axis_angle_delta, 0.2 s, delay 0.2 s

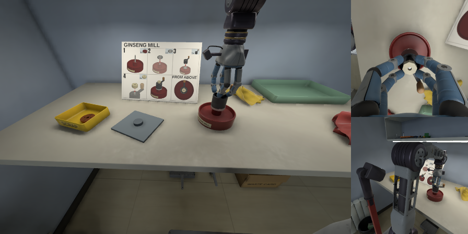R 749 37 134, -1 0 -100, 98 21 -1, 23, tips 19 -19 147, 18 20 147, -18 20 146, -18 -20 146. Camera 336 193 317, 80 3 -60, 4 -100 0

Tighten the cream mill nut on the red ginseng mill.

position: 0.0 0.0 0.0; rotation: 0.00 0.00 1.00 54.8; gripper: 1.8; thumb: 0.0 0.4 0.0; index: 0.0 -0.4 0.0; middle: 0.0 -0.3 0.0; ring: 0.0 0.3 0.0
